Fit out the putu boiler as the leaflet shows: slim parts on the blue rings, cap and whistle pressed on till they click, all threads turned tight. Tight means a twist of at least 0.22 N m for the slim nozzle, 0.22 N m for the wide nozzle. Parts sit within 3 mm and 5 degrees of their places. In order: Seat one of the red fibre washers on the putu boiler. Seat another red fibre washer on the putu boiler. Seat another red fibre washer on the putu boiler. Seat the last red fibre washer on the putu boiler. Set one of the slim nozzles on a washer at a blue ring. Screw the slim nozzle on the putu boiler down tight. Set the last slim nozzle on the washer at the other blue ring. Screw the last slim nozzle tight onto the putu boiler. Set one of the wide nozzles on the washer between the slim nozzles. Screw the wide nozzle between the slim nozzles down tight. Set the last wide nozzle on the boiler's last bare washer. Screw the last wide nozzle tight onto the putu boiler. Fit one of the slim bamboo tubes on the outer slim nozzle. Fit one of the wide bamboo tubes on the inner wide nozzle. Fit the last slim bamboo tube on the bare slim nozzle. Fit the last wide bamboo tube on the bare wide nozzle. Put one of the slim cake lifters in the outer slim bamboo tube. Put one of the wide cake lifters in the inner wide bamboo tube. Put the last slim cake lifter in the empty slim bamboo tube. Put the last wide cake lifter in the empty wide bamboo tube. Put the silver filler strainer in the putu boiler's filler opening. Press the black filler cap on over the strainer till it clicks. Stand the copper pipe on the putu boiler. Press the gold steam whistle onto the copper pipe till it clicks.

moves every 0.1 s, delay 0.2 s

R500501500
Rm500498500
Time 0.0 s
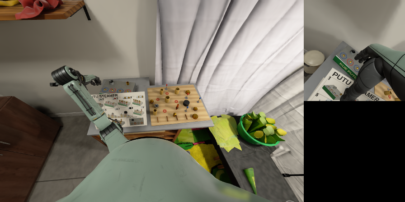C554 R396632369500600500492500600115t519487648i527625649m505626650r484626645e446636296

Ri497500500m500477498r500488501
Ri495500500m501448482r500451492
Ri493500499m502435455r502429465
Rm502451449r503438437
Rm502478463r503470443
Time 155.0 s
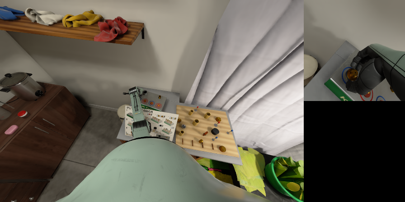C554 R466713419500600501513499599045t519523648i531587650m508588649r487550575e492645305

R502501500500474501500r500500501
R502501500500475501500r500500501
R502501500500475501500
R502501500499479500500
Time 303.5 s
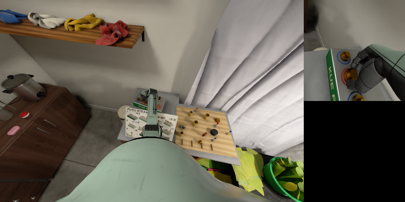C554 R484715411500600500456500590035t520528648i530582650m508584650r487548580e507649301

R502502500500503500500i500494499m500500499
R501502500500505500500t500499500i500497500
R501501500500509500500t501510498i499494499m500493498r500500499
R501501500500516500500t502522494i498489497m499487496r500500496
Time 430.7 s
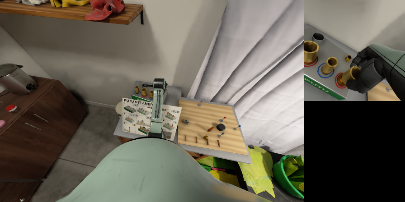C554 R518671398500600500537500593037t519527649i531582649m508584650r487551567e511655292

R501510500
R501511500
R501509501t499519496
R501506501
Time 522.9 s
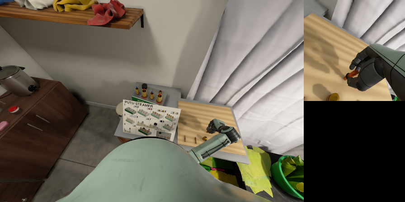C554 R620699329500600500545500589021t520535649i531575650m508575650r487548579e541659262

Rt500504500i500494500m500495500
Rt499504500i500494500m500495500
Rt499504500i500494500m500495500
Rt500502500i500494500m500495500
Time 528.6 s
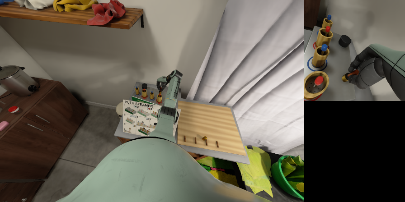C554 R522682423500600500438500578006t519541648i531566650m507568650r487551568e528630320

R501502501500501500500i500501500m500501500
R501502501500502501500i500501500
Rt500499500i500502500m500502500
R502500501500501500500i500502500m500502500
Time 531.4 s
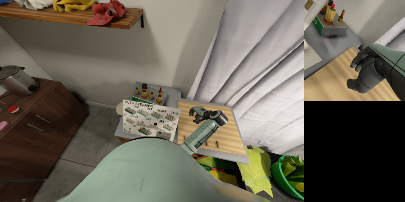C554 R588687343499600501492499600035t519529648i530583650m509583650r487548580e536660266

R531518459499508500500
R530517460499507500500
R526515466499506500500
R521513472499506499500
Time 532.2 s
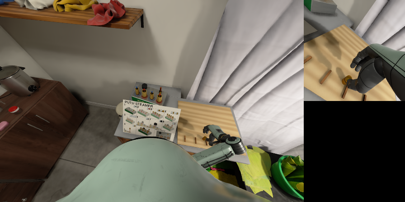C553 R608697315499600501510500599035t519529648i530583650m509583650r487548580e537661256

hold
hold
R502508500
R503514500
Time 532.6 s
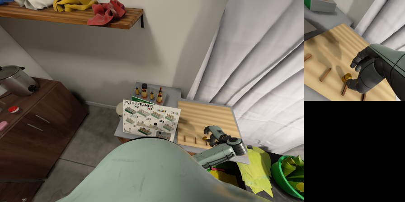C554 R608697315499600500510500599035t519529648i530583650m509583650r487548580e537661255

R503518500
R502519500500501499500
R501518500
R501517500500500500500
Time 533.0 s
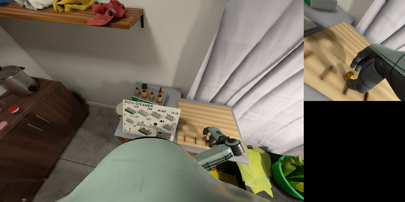C554 R609703314500600500511500599035t519529648i530583650m509583650r487548580e536662255

R502513501
R502510501
hold
hold
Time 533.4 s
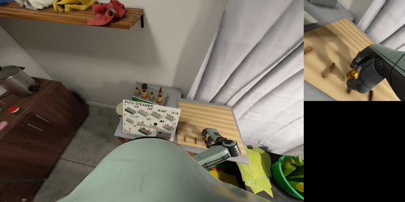C554 R609708314500600500511500599035t519529648i530583650m509583650r487548580e535662255

hold
Rt500502500i500498500m500497500
Rt500503500i500496500m500495500
hold
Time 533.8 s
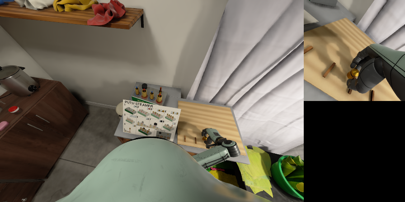C554 R609709314500600500511500599035t519529648i530583650m509583650r487548580e535662255

Rt500503500i500496500m500495500
Ri500496500m500495500
Rt500502500i500496500m500495500
Rt500503500i500496500m500495500
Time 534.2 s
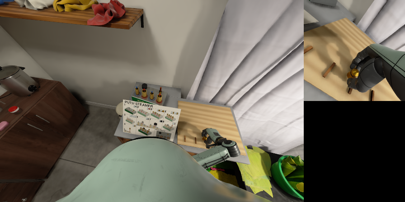C554 R609709314500600500511500599026t519533648i530578650m509576650r487548580e535662255

Rt500503501i500496500m500495500
Ri500496500m500495500
Rt500498500i500496500m499500500
R502503500i500495500
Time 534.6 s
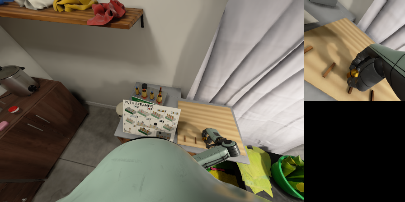C554 R609709314500600500511500599020t519534649i530573650m509572650r487548580e535662255

Rt500504499i501500500m500498499
Rt501519496i499495498m500491497r500500498
Rt503528492i498492496m500487495r500500496
R502499501t502522494m499489496
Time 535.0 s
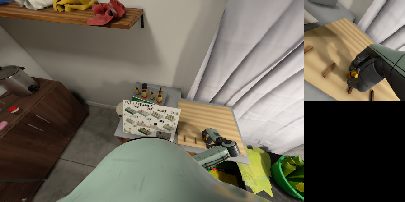C554 R609709314500600500511500599019t519533649i531571650m508572650r487548580e535662255

R501493502t502524492i498489496m499487494r500500496
R499487505500499500500t502527490i498487495m499485492r500500497
R495483511500498500500t502528490i498486495r500500497
R488482520500497500500t502529490m499484493r500501497
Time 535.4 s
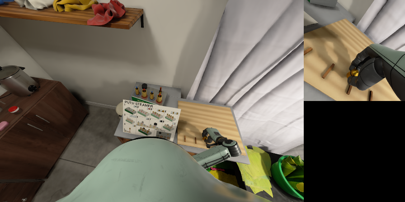C554 R608705315500600500510500599015t520537648i530572649m508571650r487548574e536662255

R482484529500496500500t503529489m498484492r500501497
R477486536500494501500t503530489r500501497
R474485539500493501500t503531489i497485495m499483492r500501497
R474484541501494501500t503533487i497484494m500483491
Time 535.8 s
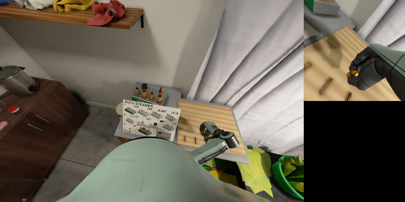C554 R600696327500600500504500600015t520537648i531572649m507571650r487549571e535662259

R473483541501494501500t504536485i497482493m499481490r500501498
R473483541500494500500t503538483i497481492m498480489r500502498
R473484541501494500500t503537484
R472484541501493501500
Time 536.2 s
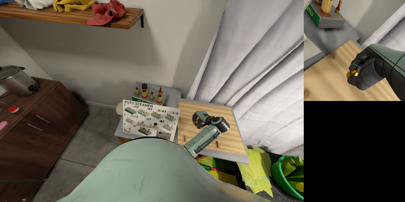C554 R589689343500600500495500600014t520538648i531572650m507571650r487550568e535661264

R472484540500493501500
R471485540500494501500
R471485541501494500500
R471485541501493500500
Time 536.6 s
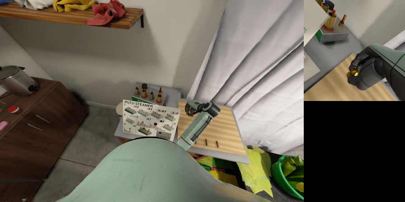C554 R573681363500600499484501599014t520538648i532571650m508571650r487552567e535657276

R470486541501493501500
R470487541501494501500
R469488541501494500500
R469488540501493500500
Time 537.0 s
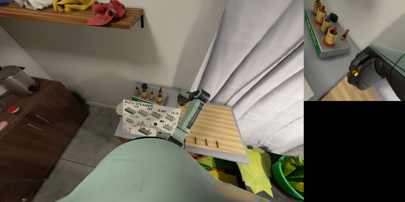C554 R561674379500600500475500597014t520538648i532571650m508571650r487552567e535654284

R468489540501493500500
R468492541500494501500
R468496541500494501500
R468499540501494500500
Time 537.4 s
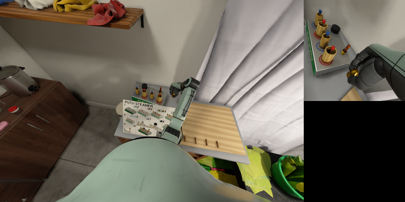C553 R544668399500600499465501594014t520538648i532571650m508571650r487552567e533646301

R468501539501494500500
R470503536501494500500
R475505530501495500500
R482506522502496500500
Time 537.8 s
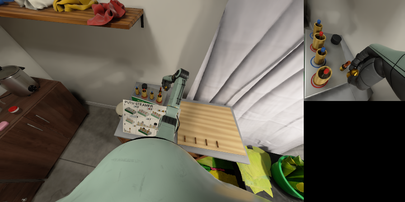C554 R529668415500600499456501590014t520538648i532571650m508571650r487552567e528637313

R489506515
R495505509501499500500
R499502504
hold
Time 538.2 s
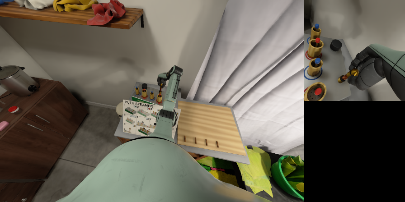C554 R523670422500600500452500588014t520538648i532571650m508571650r487552567e526633318

hold
R502504501
R502507502
R502508502
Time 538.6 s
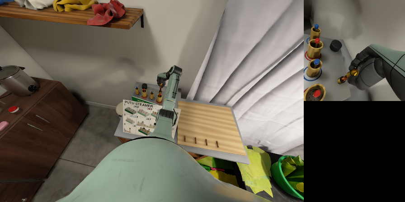C554 R523670423500600500452500588014t520538648i532571650m508571650r487552567e526633318

R502508501
R502508501
R501508501
R501508501
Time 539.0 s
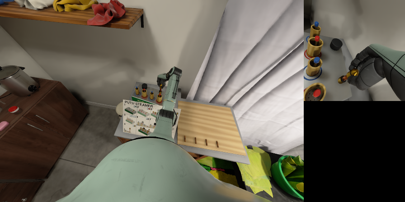C554 R523673423500600500452500588014t520538648i532571650m508571650r487552567e526633317

R501508501
R501508501
R501508500
R501511500
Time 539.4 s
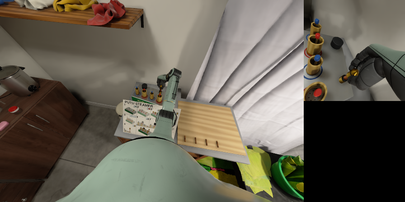C554 R523676423500600500452500588014t520538648i532571650m508570650r487552567e526634317

R501513500
R501515500
R501516500
Rt504538483i496483493m499481491
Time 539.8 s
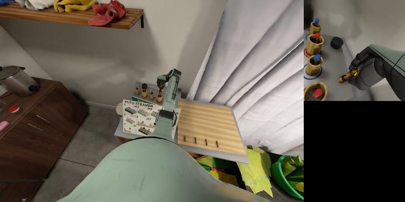C553 R523676424500600502452499588014t520538648i532571649m508570649r487552567e526634318

R501516500
hold
hold
R501512500
R501508499
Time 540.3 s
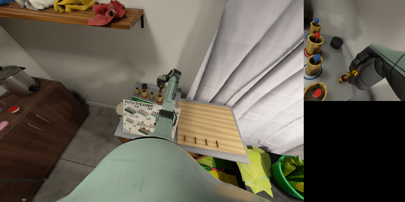C553 R523676424500600502452499588014t520538648i531572649m508571650r487552567e526634318

R501504500
R502500500
R501497500
R501495500
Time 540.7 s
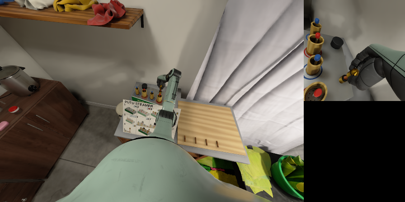C553 R523676423500600501452499588014t520538648i531572650m508571650r487552567e526634317

hold
hold
hold
R502504501
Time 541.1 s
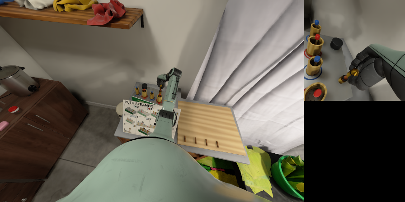C554 R523674423500600501452499588014t520538648i531572650m508571650r487552567e526634317

R501506501
R501506500
R501505500
hold
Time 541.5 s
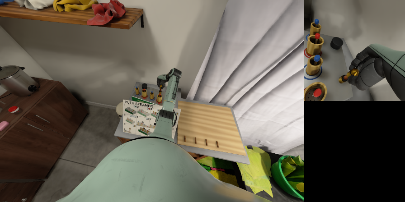C554 R523676423500600501452499588014t520538648i531572650m508571650r487552567e526634317

hold
R501503501t503529489i498486495m499485493
R501503501499501501500t501510498i499495499m500495498
Rt500499500i500501500m500501500
R502503501500501500500
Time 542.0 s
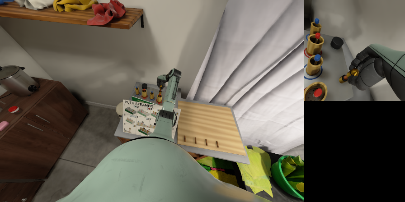C553 R523676423500600501453499588014t520538648i531572650m508571650r487552567e526634317

R502504501500501500500i500501500m500501500
R501502501500501500500t500500499i500501500m500501500
R501497501t500498500i500503500m500503500
R501490500t500494500i499507500m500509500r500498504
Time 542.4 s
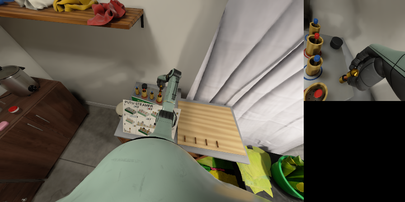C554 R523676423499600501454499589019t520535648i531574650m508573650r487552567e526634316

R501481500t499490500i499511499m500512499r500497507
R501475498t499490501i500512500m500512500r500497509
R500475490499499500500t499490500i500511500m500511500r500498507
R499479481t500493500i500508500m500508500r500500505
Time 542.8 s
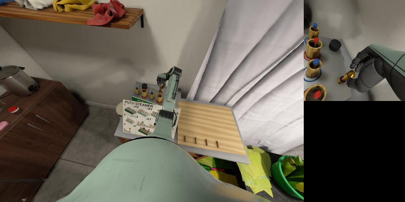C554 R523668422500600501454499589039t520527648i530585649m508584650r487549573e526634317

R498482472i500504500r500500503
R497484466r500500502
R497487467499499500500
R497489473499498501500r500500501
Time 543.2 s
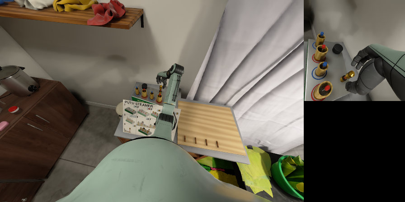C554 R521658411500600501454499589053t519520648i531592650m508592650r487548579e525640311

R498493481
R500497488
R501499495
R501501499499499500500
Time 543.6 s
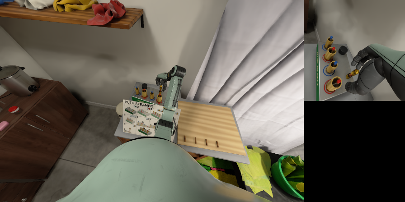C553 R520654402500600501453499588053t519520648i531592650m508592650r487548580e525643307

hold
hold
hold
hold
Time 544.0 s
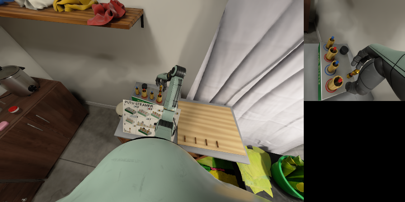C554 R520654401500600500452499588053t519520648i531592650m508592650r487548580e525643307

R501501501
R501500501
hold
hold
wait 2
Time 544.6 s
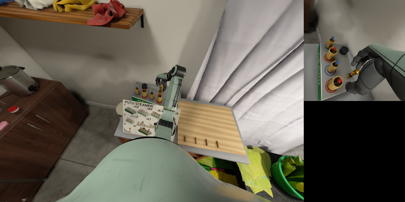C554 R520654401500600500452500588053t519520648i531592650m508592650r487548580e525643307

hold
hold
hold
hold
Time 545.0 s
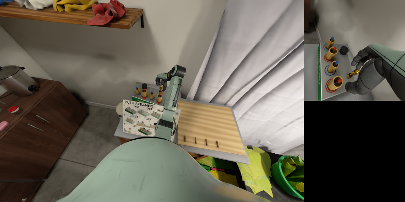C554 R520654401500600500452499588053t519520648i531592650m508592650r487548580e525643307

hold
hold
hold
hold
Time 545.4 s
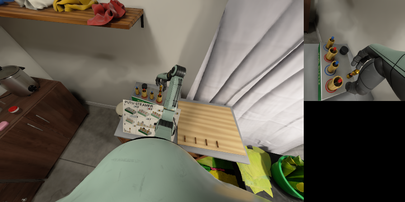C554 R520654401500600500452499588053t519520648i531592650m508592650r487548580e525643307

done
